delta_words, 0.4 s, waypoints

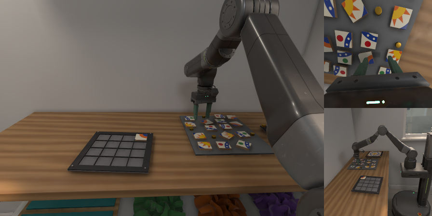R 202 329 802, 0 100 0, -94 0 -35, 57. Base. Camera 387, 1 34 94, 100 -3 0

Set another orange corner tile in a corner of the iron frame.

R right 40 down 19 away 22 ccw 6 B500500500
